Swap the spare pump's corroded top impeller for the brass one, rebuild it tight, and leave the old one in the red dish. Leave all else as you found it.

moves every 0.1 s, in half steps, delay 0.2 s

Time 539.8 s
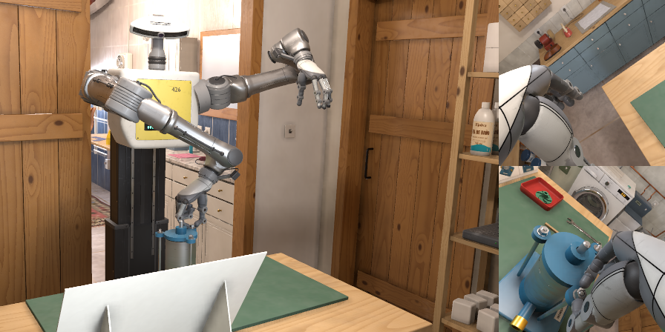C510 R458615633500600501427501432007t517534622i518568623m507546579r489543571e413522618 L547523695500600500444500583104t509510633i525388635m507387635r489387631e551494801

R496496499500392500500
R496498499500394500500e466442488
R496498499500394500500
R496498499501392498500
R496496499501392498500
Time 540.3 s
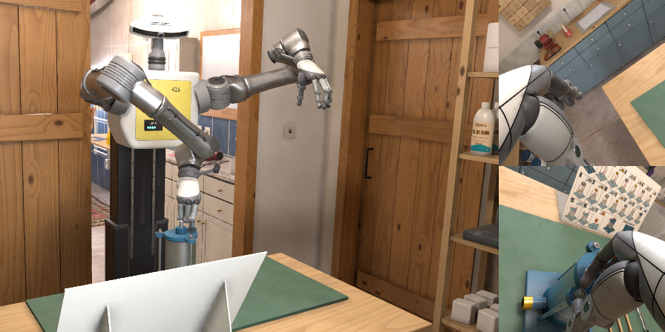C510 R458616633499600500516500401007t517534622i518568623m507547580r489544571e408509616 L546523695500600500444500583104t509510633i525388635m507387635r489387631e551494801

R496498499501392498500e444452491
R496498499503400499500e438468489
R496496499503436499500
R496496499
hold
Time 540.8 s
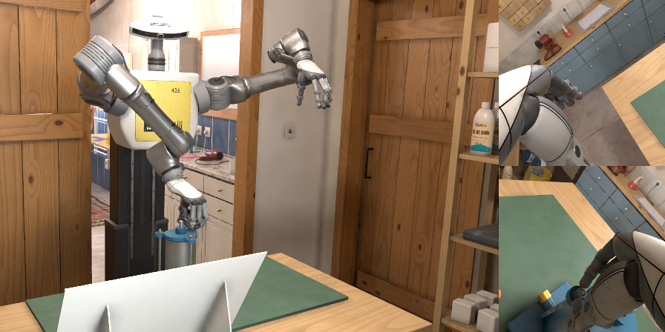C510 R458615632499600499589501453007t517534622i518568623m507547580r489544571e394497613 L546523695500600500444500583104t509510633i525388635m507387635r489387631e551495801

hold
hold
hold
R498500499
hold
R498498499
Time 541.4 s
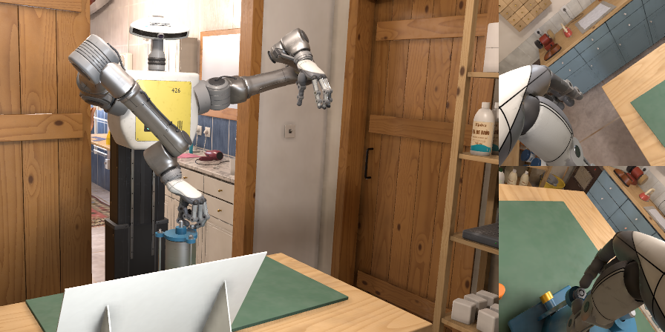C510 R458615632500600500590500457007t517534622i518568623m507547580r489544571e391496612 L547523695500600500444500583104t509510633i525388635m507387635r489387631e551495801

hold
hold
Rt500501500i500499500
Rt501504500i501496500e491510495
R495500502
Rt501504500i501496500
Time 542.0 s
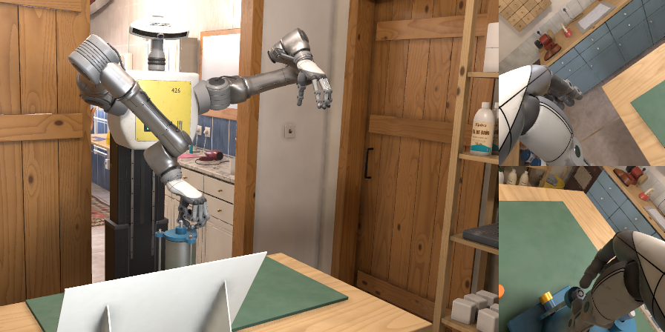C510 R458615632500600500590500457007t517534622i518568623m507547580r489544571e391496612 L547523695500600500444500583104t509510633i525388635m507387635r489387631e551495801

Rt500499500i500498500
R497498501t500502499i500497498
Rt500506498i500493497m500500497r500500497
Rt501510497i501491496
R496498501500502500500t501509497m500500496r500500497e496510499
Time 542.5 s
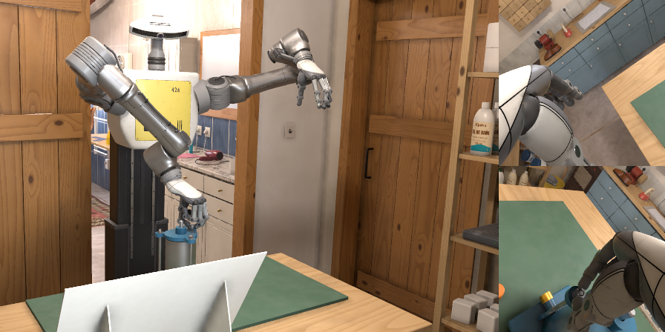C510 R458615632500600500590500457003t517537622i519565624m507547580r489544571e389497611 L546523695500600500444500583104t509510633i525388635m507387635r489387631e551494801

R496498501500522500500t501509497m500500497r500500497e490526492
R497498501500548500500t500509497i501492496m500500497r500500497
R497498501500580500500t500509497m500500497r500500497
R497500503498602499500t500508497m500500497r500501497e562544509
R497500503498614499500t500508497m500500497r500501497
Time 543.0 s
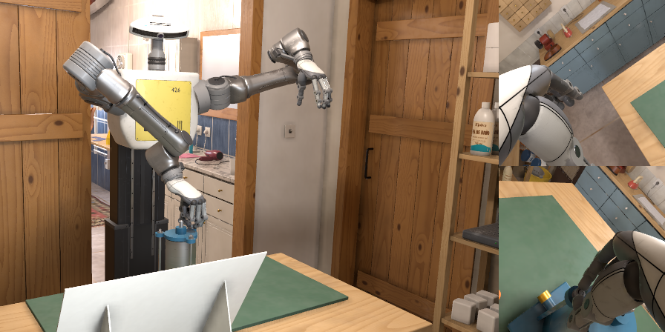C510 R458615632499600500585501448000t518539622i519563623m507547575r489544567e388502610 L546523695500600500444500583104t509510633i525388635m507387635r489387631e551494801

R499498504497616501500t500508497m500500497r500501497e581550524
R499498504497616501500t500509497m500500497r500501497
R499498504497616501500t500509498m500501497
R499498502499618502500t500509498r500501499
R499500502499616502500t500509497r500501499e536558519
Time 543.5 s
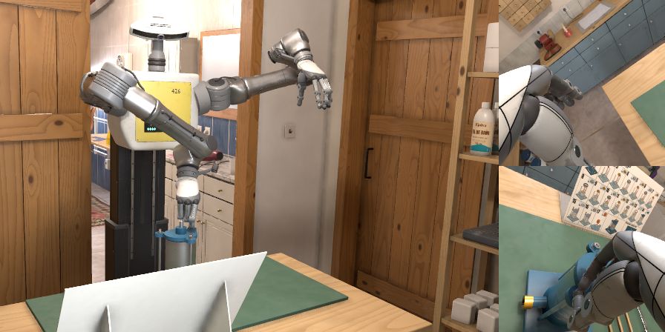C510 R457615633500600500498500400000t518538622i519563623m507547570r489545562e404515614 L547523695500600500444500583104t509510633i525388635m507387635r489387631e551496801

R499500502500616500500t500509497e532530518
R500500500500616500500t500509496e526522516
R500498500500618500500t500509497i501492497
R500498500500616500500t500509497
R499500497500616500500t500508497
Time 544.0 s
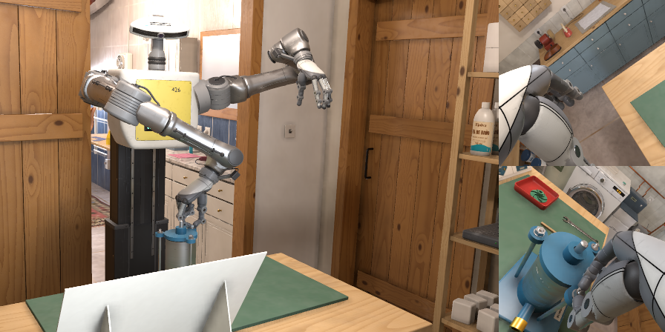C510 R458615634500600500412500452001t518539622i519563623m507548568r489546560e413525618 L547523695500600500444500583104t509510633i525388635m507387635r489387631e551494801

R499500497500616500500t500508497
R499500497501616498500t500508497
R499500497499618497500t500508497
R497498497501618498500t500508497
R497498497501616498500t500508497
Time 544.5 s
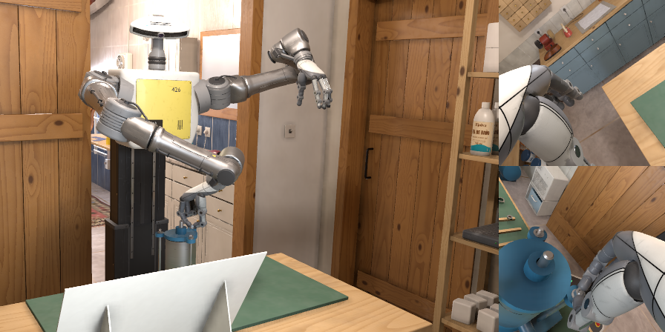C510 R458615634499600500414500552001t518539622i519563623m507548568r489546560e405537616 L547523695500600500444500583104t509510633i525388635m507387635r489387631e551494801

R495500496501616498500t500508497
R495500496501616498500t500508497
R495498496501618498500t500508497
R494498498499618497500t500508497
R494500498499618496500t500508497
